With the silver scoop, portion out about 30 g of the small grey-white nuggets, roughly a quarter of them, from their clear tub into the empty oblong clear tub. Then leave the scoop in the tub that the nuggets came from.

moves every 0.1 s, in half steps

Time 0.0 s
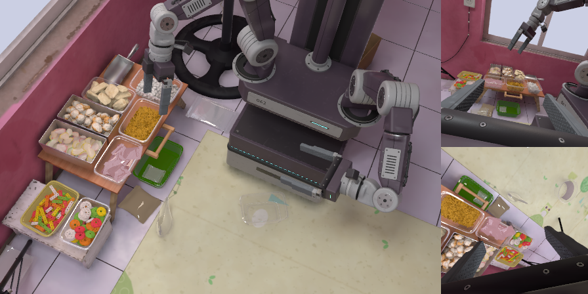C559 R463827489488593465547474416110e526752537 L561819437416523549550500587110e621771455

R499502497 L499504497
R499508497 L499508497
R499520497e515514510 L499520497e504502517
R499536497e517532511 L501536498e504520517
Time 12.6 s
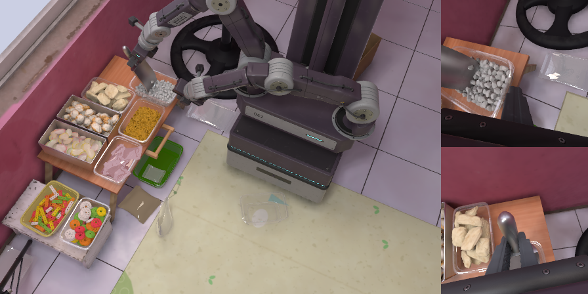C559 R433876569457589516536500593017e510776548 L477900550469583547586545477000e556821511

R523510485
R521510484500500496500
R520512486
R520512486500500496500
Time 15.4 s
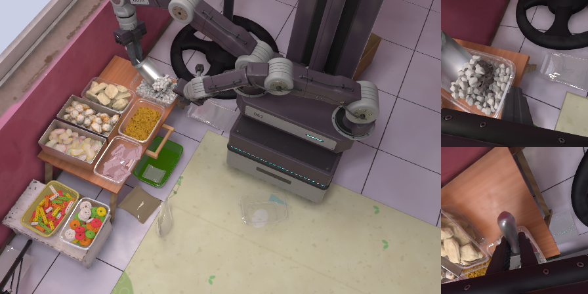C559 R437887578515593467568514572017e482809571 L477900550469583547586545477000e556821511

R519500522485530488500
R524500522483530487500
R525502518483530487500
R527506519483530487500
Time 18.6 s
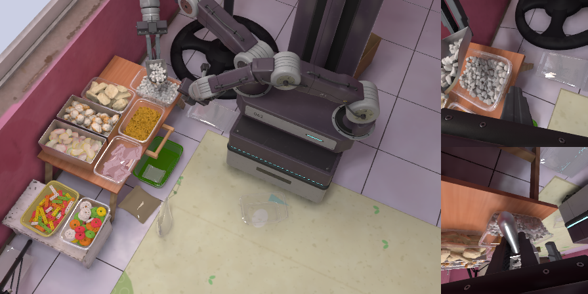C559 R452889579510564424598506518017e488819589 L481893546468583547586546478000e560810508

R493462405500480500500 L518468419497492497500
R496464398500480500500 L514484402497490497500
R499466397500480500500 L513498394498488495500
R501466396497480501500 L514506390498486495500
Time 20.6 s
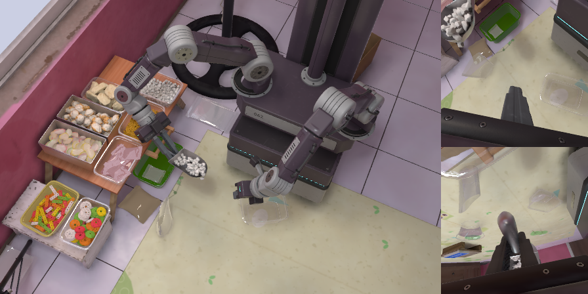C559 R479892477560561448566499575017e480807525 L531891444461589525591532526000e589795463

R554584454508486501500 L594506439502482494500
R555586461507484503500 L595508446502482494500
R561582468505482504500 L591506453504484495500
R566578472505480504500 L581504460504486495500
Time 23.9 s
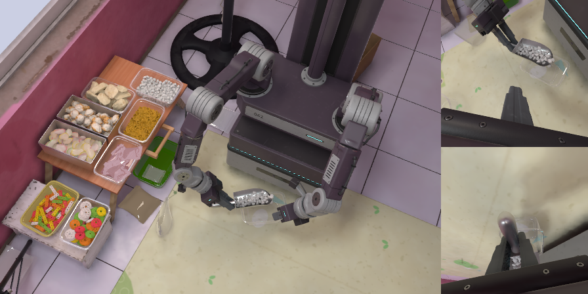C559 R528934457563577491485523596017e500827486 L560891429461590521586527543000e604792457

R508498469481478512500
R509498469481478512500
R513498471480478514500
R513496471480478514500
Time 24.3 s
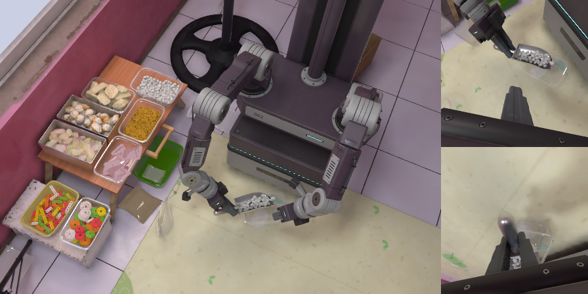C559 R530933451557582490467534588017e506824483 L560891429461590521586527543000e604792457

R514496473481478512500
R516496476481478512500
R517494477481480512500
R519494477482478513500
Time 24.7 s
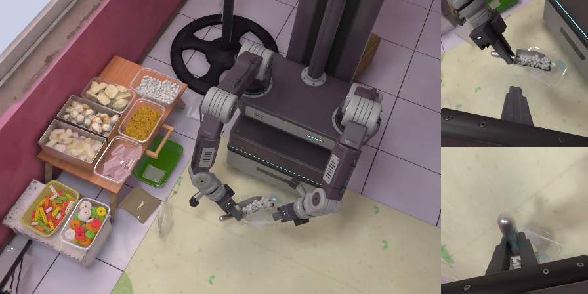C559 R534932445551585486450542575017e511820482 L560891429461590521586527543000e604792457

R521494478482478514500
R522496481481478512500
R523494483481478512500
R525494486481478512500
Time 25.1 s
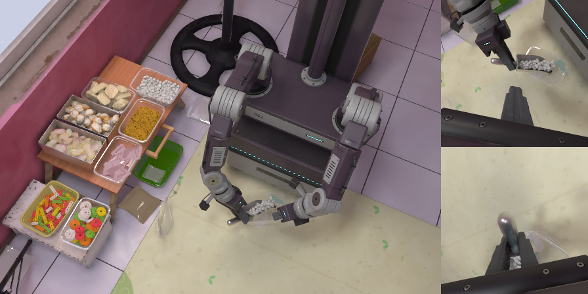C559 R539930442544588481434546559017e517816481 L560891429461590521586527543000e604792457

R524494488481478510500
R523496490481478506500
R523494491478478500500
R519494494478480496500
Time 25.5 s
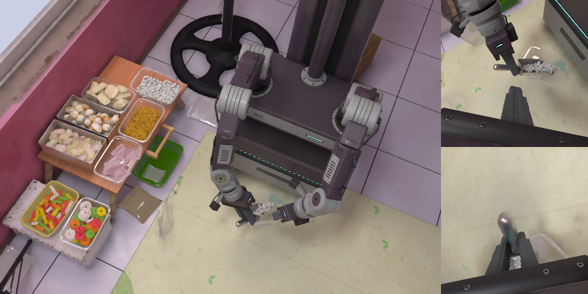C559 R544928440543587475423550540017e521814480 L560891429461590521586527543000e604792457

R517494496478480491500
R516494497478478490500
R516494497479478488500
R513494499477480487500
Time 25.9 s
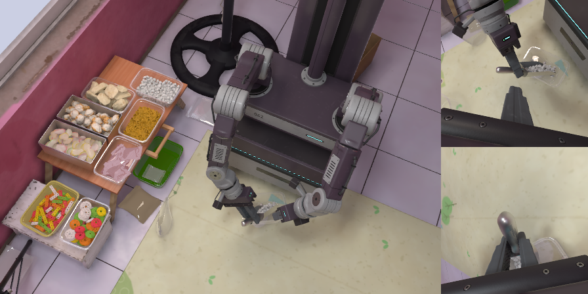C559 R547927439552580469422559521017e518816480 L560891429461590521586527543000e604792457

R511494500477482487500
R510494502477482487500
R504494506478488485500
R496494509479494483500
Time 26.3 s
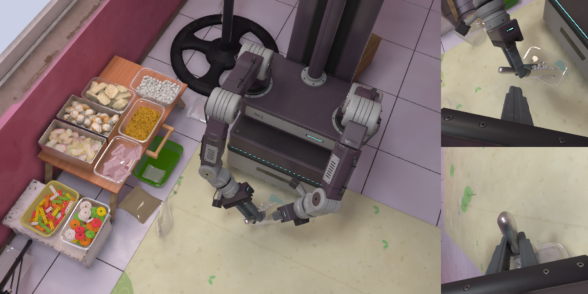C559 R550925440564567463427569498017e513820481 L560891429461590521586527543000e604792457

R486494514479502481500
R478494517480508480500
R476496519479510477500
R476498519479510477500
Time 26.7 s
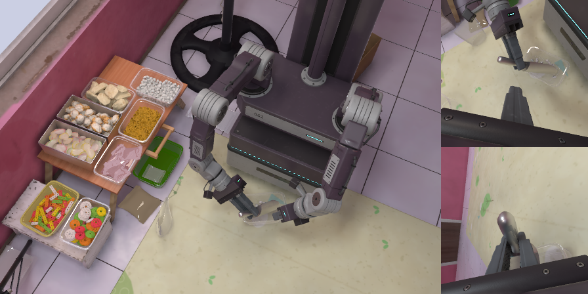C559 R546923444571550450438577489017e502828484 L560891429461590521586527543000e604792457

R477500515482512480500
R482500514483510483500
R487502512488506487500
R491504507493504491500
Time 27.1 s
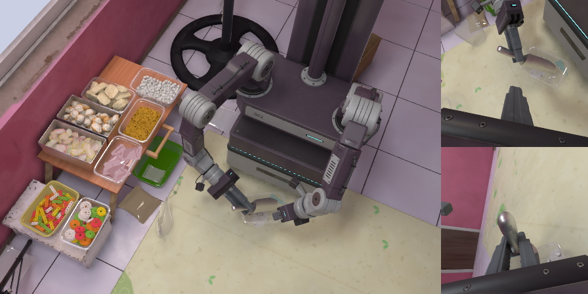C559 R542922447572534440447583483017e494837489 L560891429461590521586527543000e604792457

hold
hold
hold
hold
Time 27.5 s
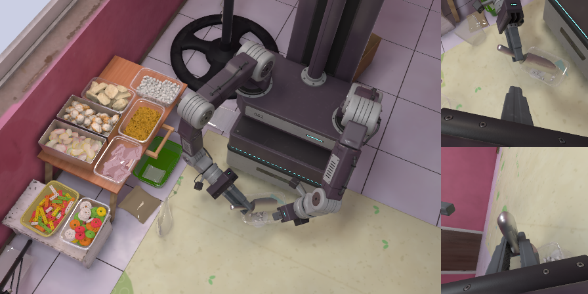C559 R542922447572532439448584482017e493839490 L560891429461590521586527543000e604792457

hold
hold
hold
hold
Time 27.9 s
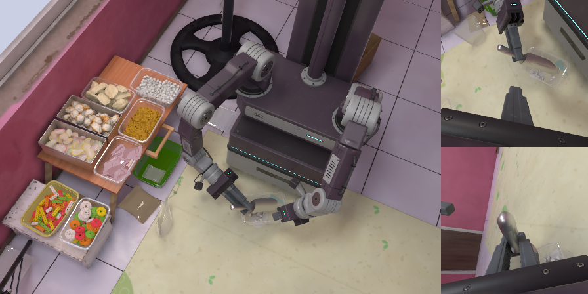C559 R542922447572532439448584482017e493839490 L560891429461590521586527543000e604792457

hold
R498502499503500497500
R496502499508502495500
R493500495517504494500
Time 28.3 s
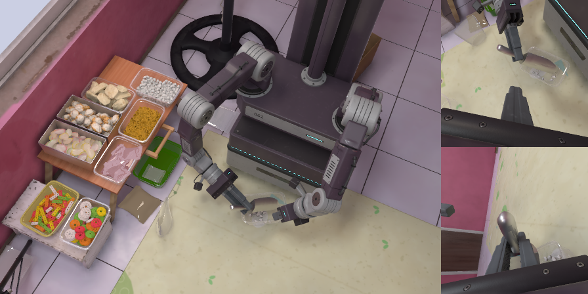C559 R541922447573533439450585485017e493839490 L560891429461590521586527543000e604792457

R492498493524504492500
R489496489530506490500
R488496487532508489500
R486496486533510487500
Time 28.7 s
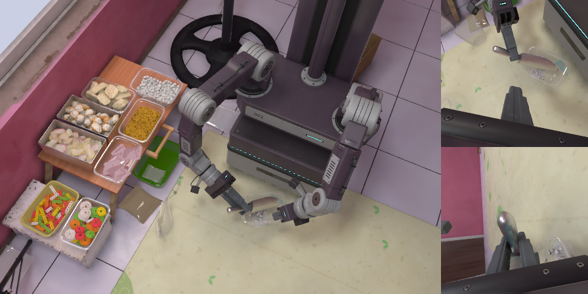C559 R539921445573540444455589506017e494833489 L560891429461590521586527543000e604792457

R485494484532512489500
R484494485534512489500
R483492489534512489500
R481492493532512489500
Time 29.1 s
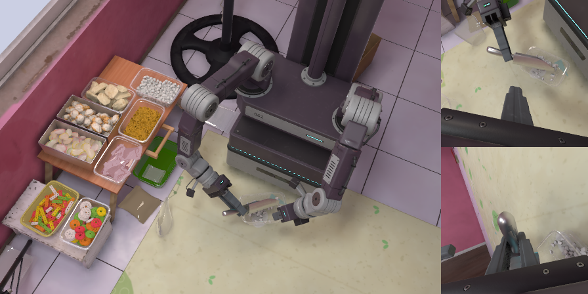C559 R536919443571547448464588531017e496827489 L560891429461590521586527543000e604792457

R480492497531512491500
R480492501533514491500
R479492505533514491500
R476494508533514491500
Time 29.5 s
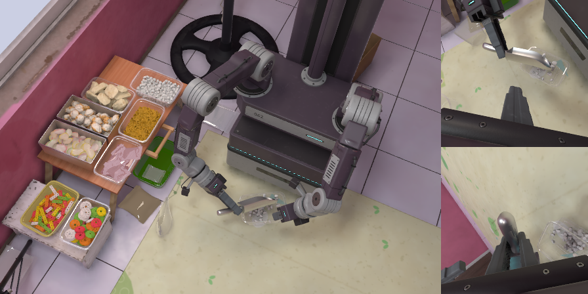C559 R532917443570554454474580555017e497822490 L560891429461590521586527543000e604792457

R472492506533514491500
R469490508533516493500
R463488512534518496500
R458486516534518496500
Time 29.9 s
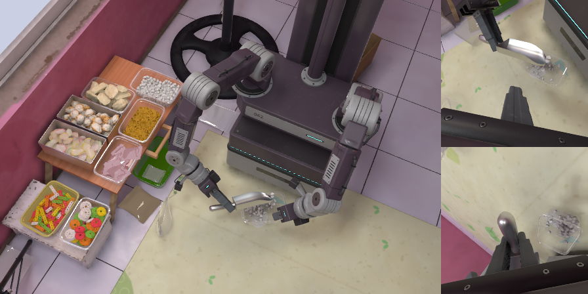C559 R525914446568562460486565575017e496817492 L560891429461590521586527543000e604792457

R452486518531518497500
R447482521530520499500
R439478526530520501500
R428474531528520504500
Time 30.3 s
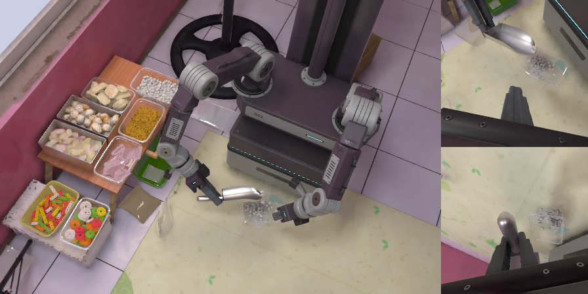C559 R516910450564569464497548588017e494811497 L560891429461590521586527543000e604792457

R418468535528522506500
R412462539523522507500
R411460543520520510500
R412458546515516512500
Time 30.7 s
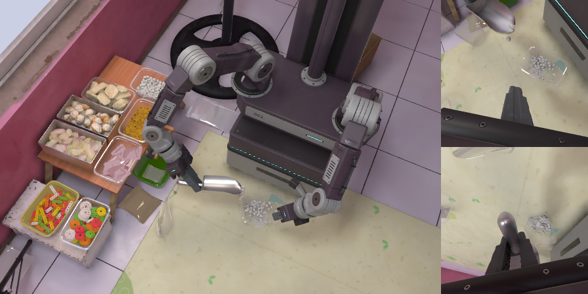C559 R496901459553579468511531595017e492803506 L560891429461590521586527543000e604792457

R413456548512514513500
R416456553508512512500
R419456557508510514500
R421456562505508515500
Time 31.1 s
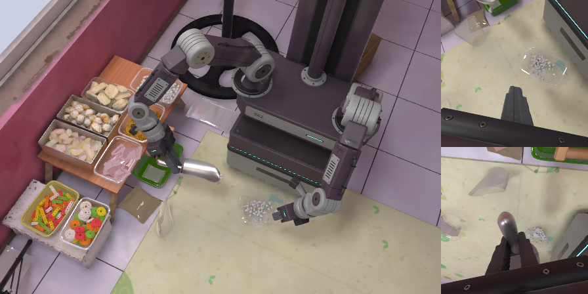C559 R480893469544584469517526595017e491796516 L560891429461590521586527543000e604792457

R426456566505506515500
R430460572503506514500
R437462577504504512500
R441464582506502513500
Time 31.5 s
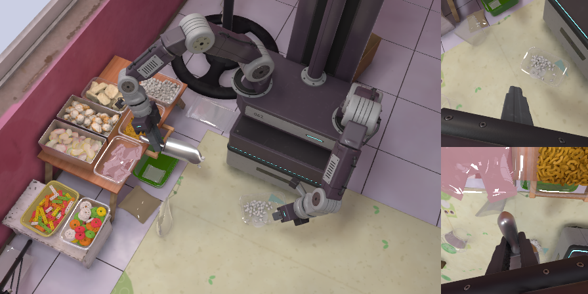C559 R463882486532590469520525595017e492791525 L560891429461590521586527543000e604792457

R445466588506500513500
R452470593507500511500
R457472595507500509500
R460476598510498508500
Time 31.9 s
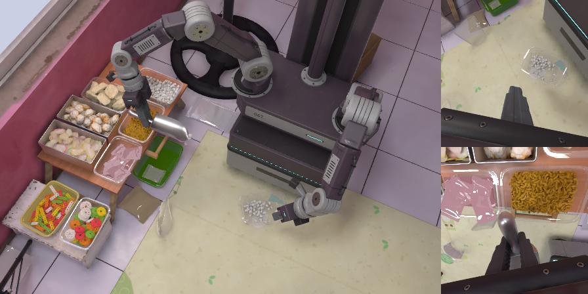C559 R452875506524593473519523595017e492788534 L560891429461590521586527543000e604792457

R464478602510500508500
R467482603510502508500
R471484605511502506500
R473490605511502504500
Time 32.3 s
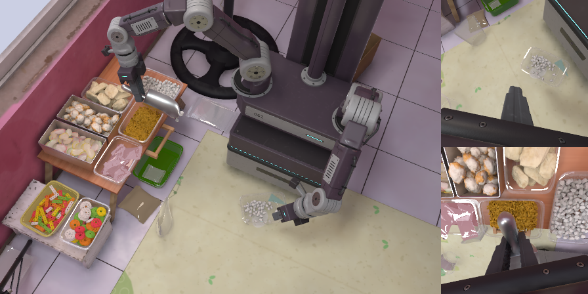C559 R445871528518596479519518597017e492787543 L560891429461590521586527543000e604792457

R477496605511506504500
R477506605512510502500
R478516603510512502500
R482526592507514498500
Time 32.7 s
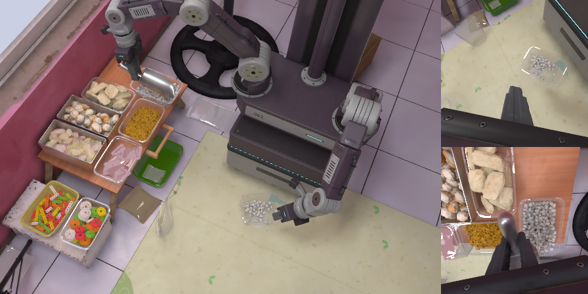C559 R440871551515598485526511596017e490790551 L560891429461590521586527543000e604792457

R486530576505514498500
R490528554504512500500
R494520534502508501500
R498510516
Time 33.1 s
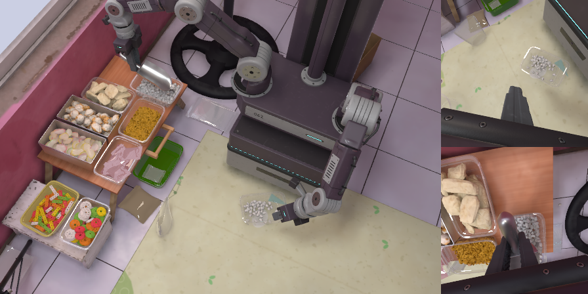C559 R438876563514598486534509594017e486795557 L560891429461590521586527543000e604792457

hold
hold
hold
R499502497501500498500
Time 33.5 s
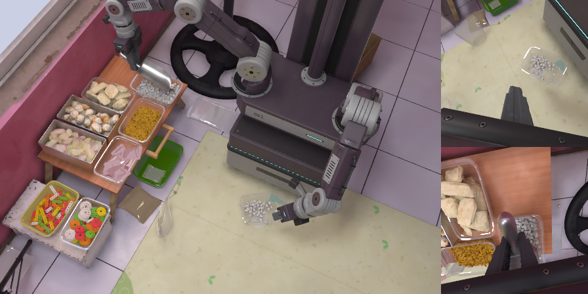C559 R437877564514598486535509593017e486795557 L560891429461590521586527543000e604792457

hold
hold
R500506500
R501512503501502498500
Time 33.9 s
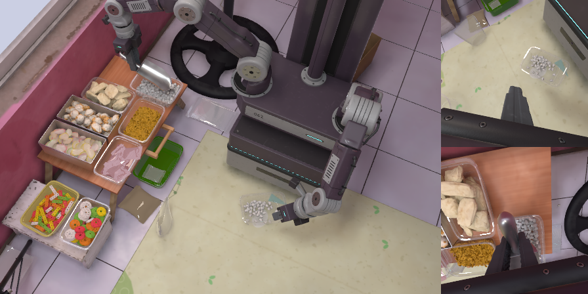C559 R437877564515598486535508593017e486795557 L560891429461590521586527543000e604792457

R501524503500502496500
R500534504500502494500
R500540506501504492500
R500542506501504492500
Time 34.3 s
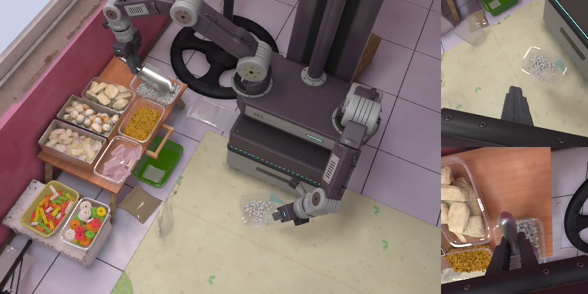C559 R437883565518597486537507593017e482800558 L560891429461590521586527543000e604792457

R500538506500504494500
R500532506500504494500
R500526504
R499522502
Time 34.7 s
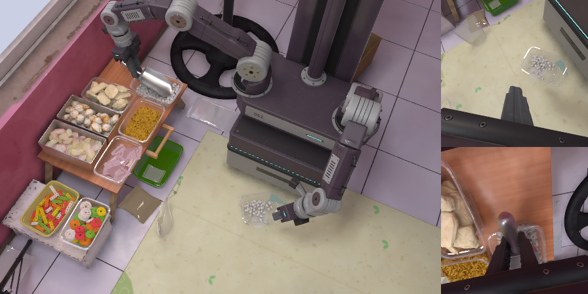C559 R437891567523596485540505592017e479806560 L560891429461590521586527543000e604792457

R500514500501500498500
R500508500
hold
R498502499
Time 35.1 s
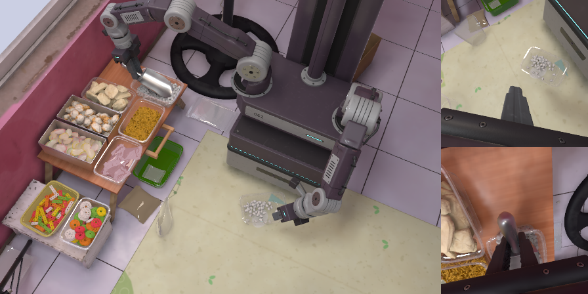C559 R437893567524596485540504592017e478808560 L560891429461590521586527543000e604792457

hold
hold
hold
hold
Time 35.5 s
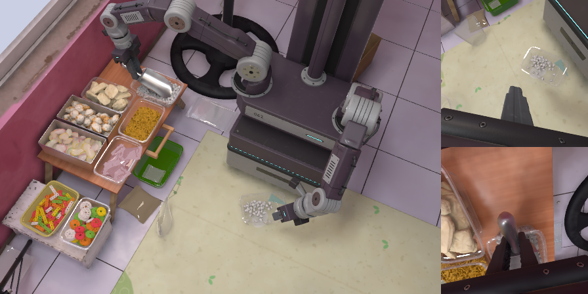C559 R437893567524596485540504592017e478808560 L560891429461590521586527543000e604792457

hold
hold
R500502500502500501518
hold
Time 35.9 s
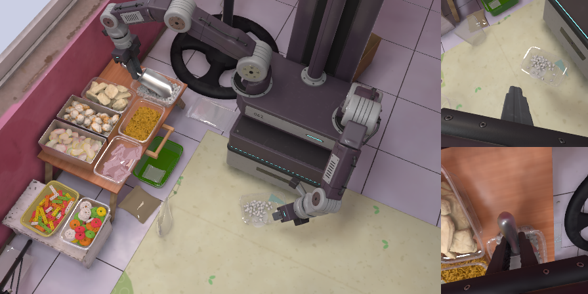C559 R437893567524596485540504592017e478808560 L560891429461590521586527543000e604792457

hold
R501500498
R501496498500500500504
R503490499
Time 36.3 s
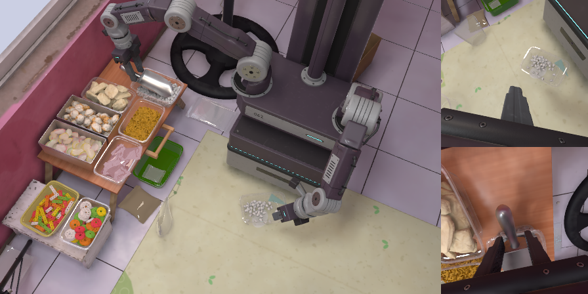C559 R437892567524596486540504592039e478807560 L560891429461590521586527543000e604792457

R505480498
R508466495
R514450492500500500524
R523440490
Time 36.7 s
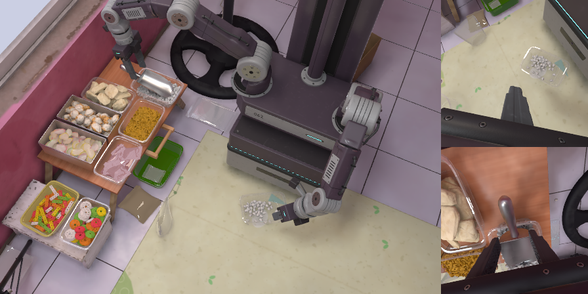C559 R439885566524596486540504592063e481802559 L560891429461590521586527543000e604792457

R534436485500500500523
R542434480
R547438477499500497524
R547446477
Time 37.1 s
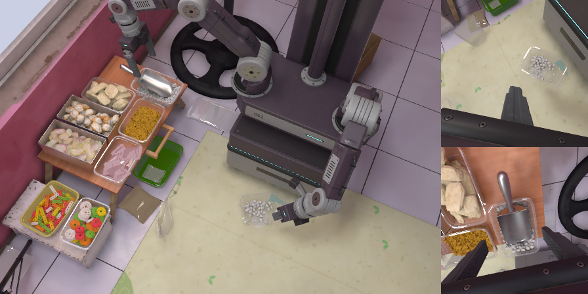C559 R447871562523596486540504592110e490790556 L560891429461590521586527543000e604792457

R539458483
R528472487
R516486491
R508496497
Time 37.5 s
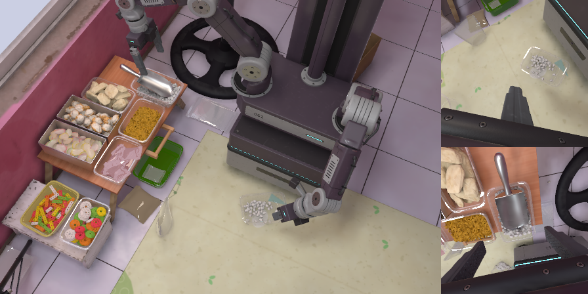C559 R454864560524596485540504592110e497784554 L560891429461590521586527543000e604792457

hold
hold
hold
hold
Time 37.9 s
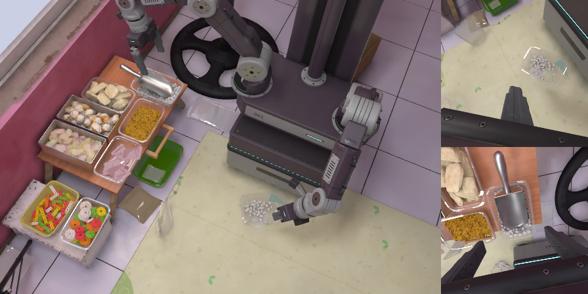C559 R454864560524596485540504592110e497784554 L560891429461590521586527543000e604792457

hold
R501500498
hold
hold
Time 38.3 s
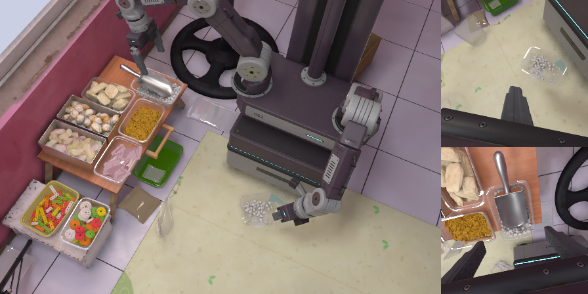C559 R454864560524596485540504592110e497784554 L560891429461590521586527543000e604792457

hold
hold
hold
hold
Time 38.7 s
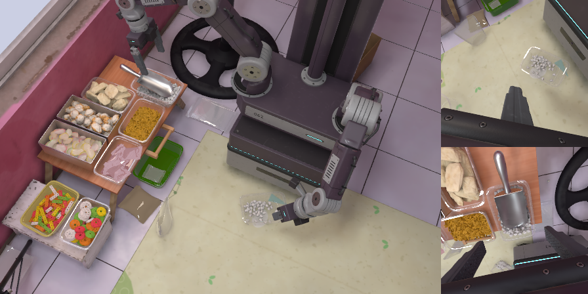C559 R454864560524596485540504592110e497784554 L560891429461590521586527543000e604792457

hold
hold
hold
hold
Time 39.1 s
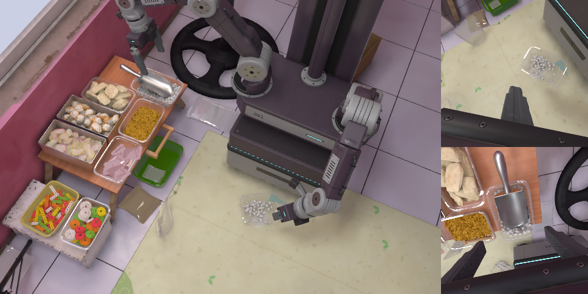C559 R454864560524596485540504592110e497784554 L560891429461590521586527543000e604792457

hold
hold
hold
hold
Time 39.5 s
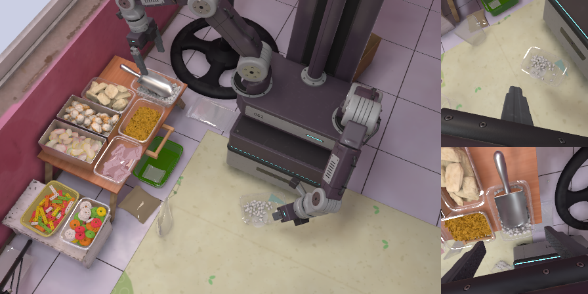C559 R454864560524596485540504592110e497784554 L560891429461590521586527543000e604792457

done
